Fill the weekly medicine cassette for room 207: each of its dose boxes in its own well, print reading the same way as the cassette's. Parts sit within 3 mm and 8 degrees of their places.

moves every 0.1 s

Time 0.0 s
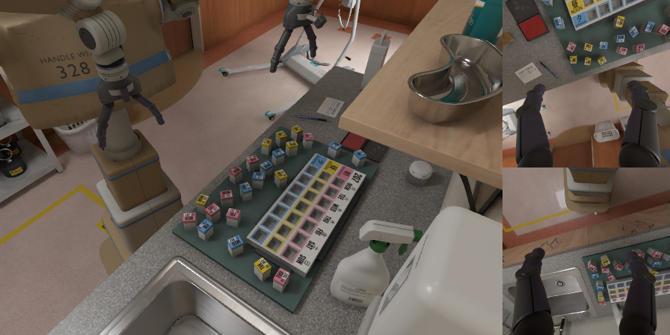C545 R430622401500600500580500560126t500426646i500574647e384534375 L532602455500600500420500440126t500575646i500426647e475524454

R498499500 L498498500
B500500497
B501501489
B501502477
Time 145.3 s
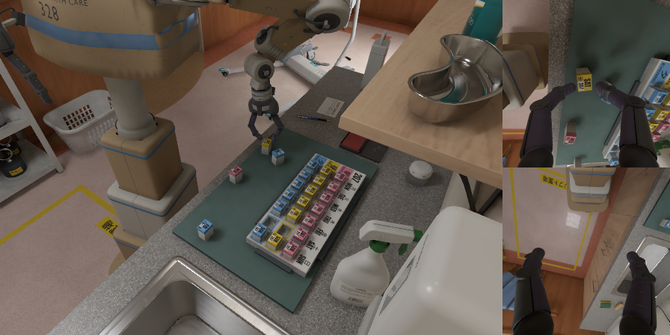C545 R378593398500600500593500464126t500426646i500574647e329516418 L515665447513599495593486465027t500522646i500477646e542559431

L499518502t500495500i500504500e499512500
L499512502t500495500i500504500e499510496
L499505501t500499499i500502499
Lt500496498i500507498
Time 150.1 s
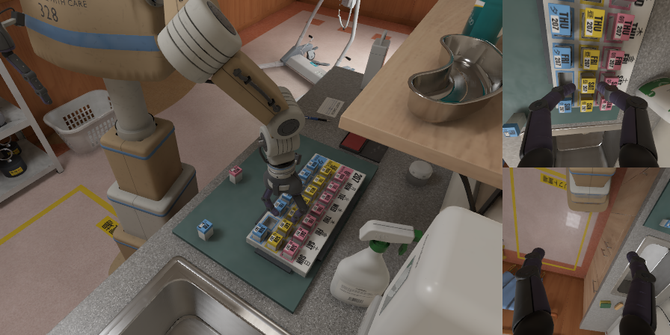C545 R378593397500600500593500464126t500426646i500574647e330516418 L523662369513599493588486456033t500525646i500476646e483548361

L500498539500458500500
L500498547500449500500i500499501
L500498549500446500500
L500499549501445500500
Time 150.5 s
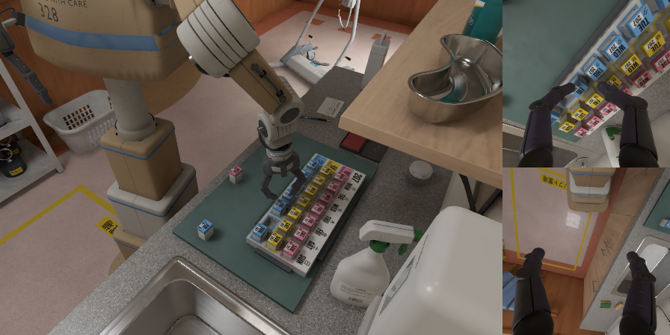C545 R378593398500600500593500464126t500426646i500574647e330516418 L523662388514599503596486525034t500525646i500475647e489547362

L500499550501444500500e533498511
L500498551500443500500e539499515
L500498551500444500500
L501499550500445500500
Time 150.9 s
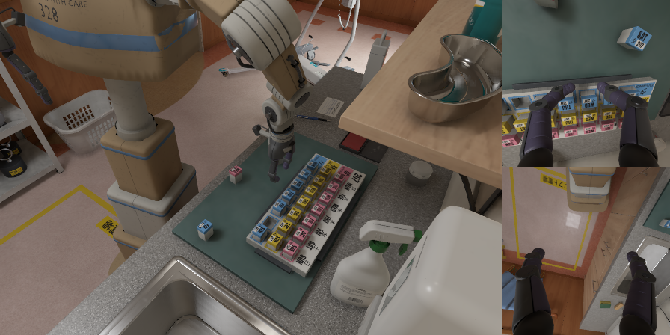C545 R378593398500600500593500464126t500426646i500574647e330516418 L524662409507599512547486587034t500525646i500475647e504547368

L501498551500444500500
L501498549500446500500
L501498549500447501500
L501500540500457500500
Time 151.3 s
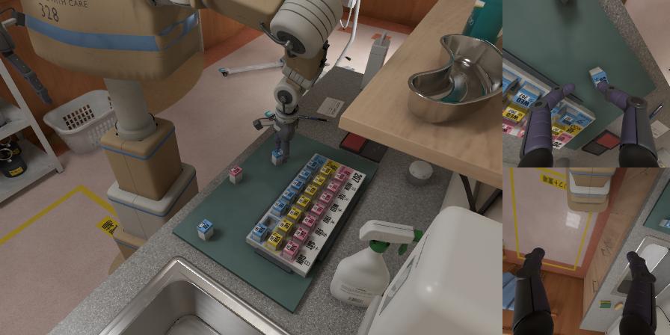C545 R378593398500600500593500464126t500426646i500574647e329516418 L524662428496599514474486595034t500525646i500475647e523549382

L500501531500467500500e528501535
L499502518500481500500e519498527
L499503508500492500500e511497516
hold
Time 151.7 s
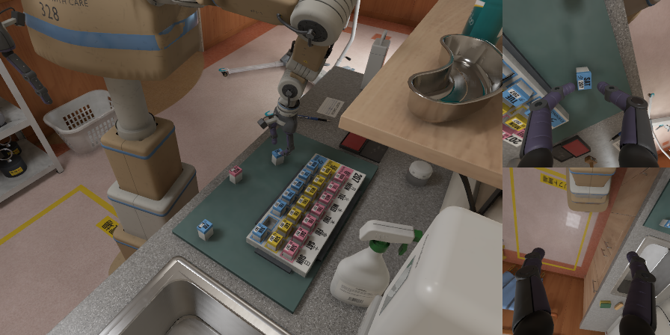C545 R378593398500600500593500464126t500426646i500574647e329516418 L524663434493599512451486586034t500525646i500475647e532549393

L500500501
hold
hold
L499510501500500500500t500495500i500506500
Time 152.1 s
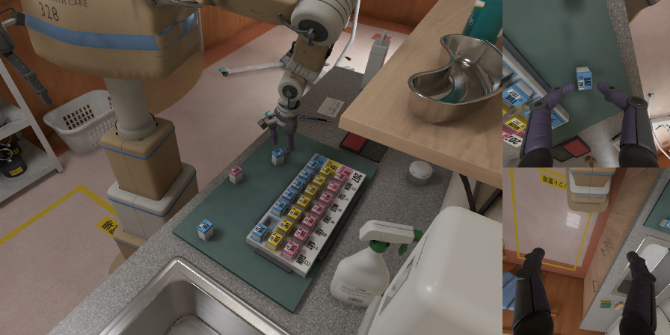C545 R378593397500600500593500464126t500426646i500574647e329516418 L524664435493599512451486586033t500525646i500475647e532549394

L499519501500499500500e512506522
L499518501t500495500i500506500e512505523
L499512501t500495500i500506500
Lt500499500i500502499
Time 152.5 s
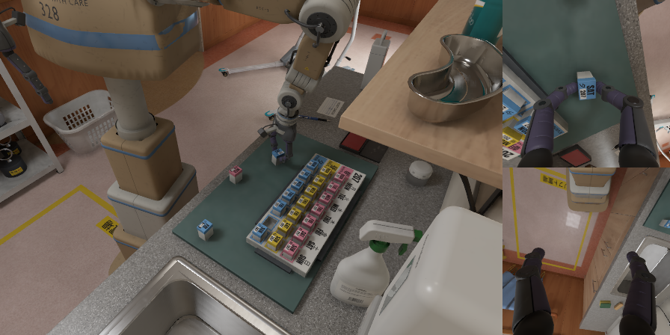C545 R378593398500600500593500464126t500426646i500574647e329516418 L524671434493599512451486586023t500520646i500480647e536551402

Lt500497498i500507497
L498492499500503500500t500493497i500512495
L498484495500509500500t500491497i500513495
L496470484500521500500i500512496
